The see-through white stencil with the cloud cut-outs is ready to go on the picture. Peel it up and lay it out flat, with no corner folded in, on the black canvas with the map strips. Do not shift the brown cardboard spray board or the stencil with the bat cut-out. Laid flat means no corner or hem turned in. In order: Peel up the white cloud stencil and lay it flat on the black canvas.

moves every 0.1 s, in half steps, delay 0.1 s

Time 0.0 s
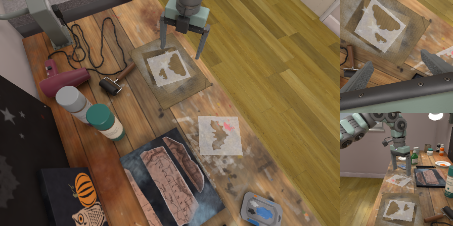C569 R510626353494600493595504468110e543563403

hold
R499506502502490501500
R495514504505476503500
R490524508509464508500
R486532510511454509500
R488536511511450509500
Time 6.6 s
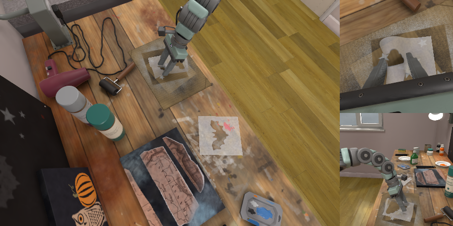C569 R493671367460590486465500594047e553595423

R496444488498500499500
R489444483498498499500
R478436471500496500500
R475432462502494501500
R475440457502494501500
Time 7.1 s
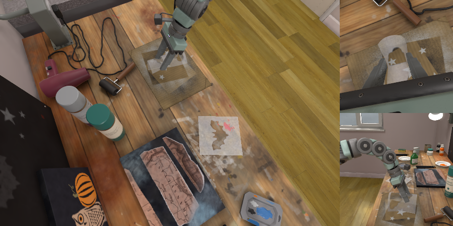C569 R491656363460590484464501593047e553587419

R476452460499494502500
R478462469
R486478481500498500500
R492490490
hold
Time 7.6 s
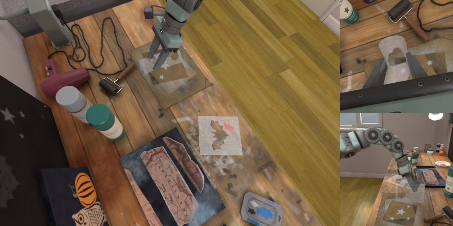C569 R485644354460590482460500592047e547581412

hold
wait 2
B500501500
B500503500
B500505500
B500506500
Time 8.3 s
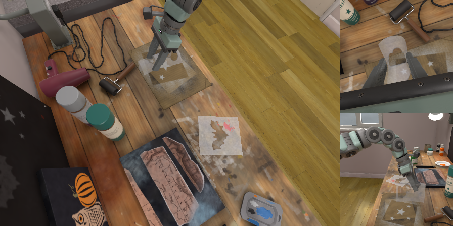C569 R485643353460590482460501592047e546580411

B500507500
B500508500
B500509500
B500510500
B500510500
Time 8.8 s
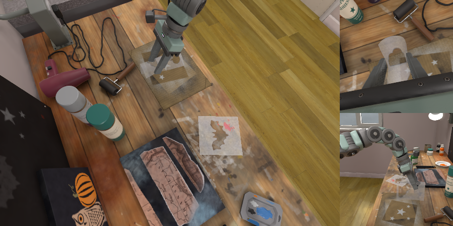C569 R487643349460590482460501592047e548580408

B500510500
B500510500
B500509500
B500509501
B500508501
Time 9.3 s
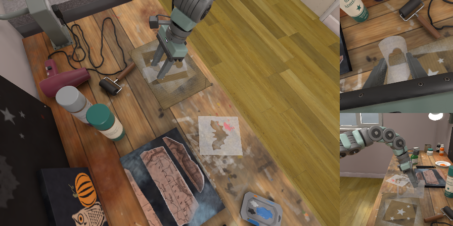C569 R490643345460590482460501592047e551580403

B500507500
B500506500
B500505500
B500503500
B500502500
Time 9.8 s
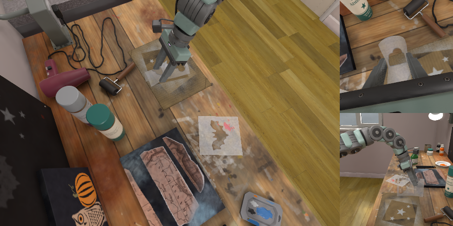C569 R492643341460590482460501592047e553580399

hold
hold
B500502500
B500504500
B500505500
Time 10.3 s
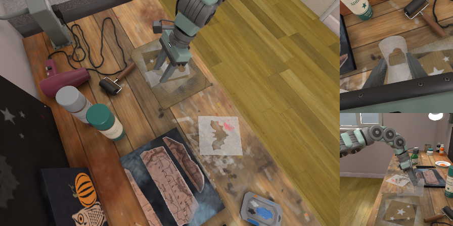C569 R492643341460590482460500592047e553580399

B500506500
B499507500
B499508500
B500508500
B500509500
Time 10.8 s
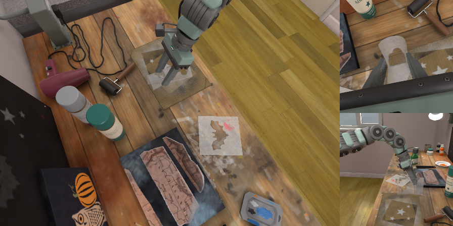C569 R494643338460590482460501592047e555580396

B500510500
B500510500
B500510500
B500510500
B500510500
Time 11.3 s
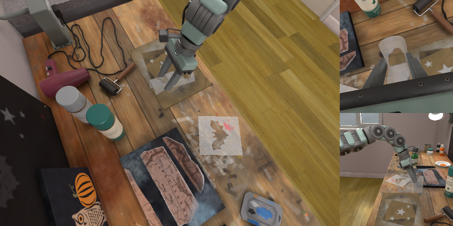C569 R496643333460590482460501592047e558580391

B500510500
B500510500
B500509500
B500508500
B500507500
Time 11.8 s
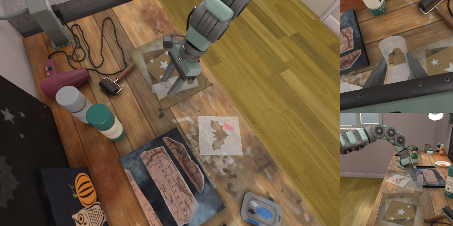C569 R499643328460590482460501592047e560580386

B500507501
B500506501
B500505500
B500503499
B500502500
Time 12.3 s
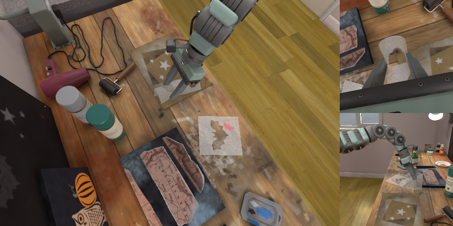C569 R501643325460590482460501591047e562580383

hold
B500501500
B500502500
B500503500
B500504500
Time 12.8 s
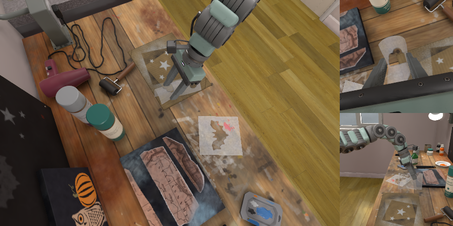C569 R501643324460590482460501591047e562580382

B500505500
B500506500
B500507500
B500508500
B500509500
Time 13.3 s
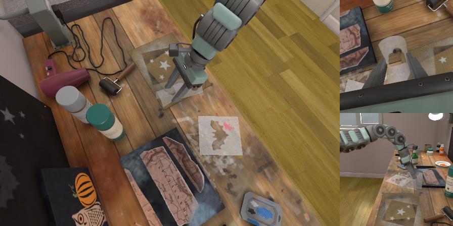C569 R503643321460590482460501591047e564580380

B500509500
B500509500
B500510500
B500510500
B500510500
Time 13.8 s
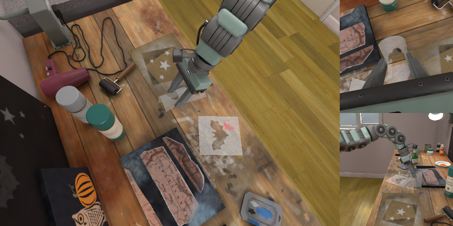C569 R505643317460590482460501591047e566580375

B500510500
B500510501
B499510501
B499509500
B500508500
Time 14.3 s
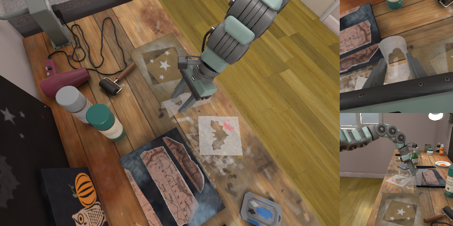C569 R508643312460590482459501591047e569580370

B501507500
B500506500
B500505500
B500504500
B500503500
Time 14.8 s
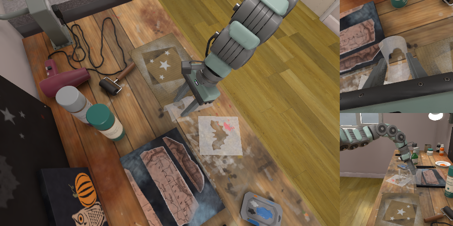C569 R510643308460590482459501591047e571580367

B500502500
hold
B500501500
B500502500
B500503500
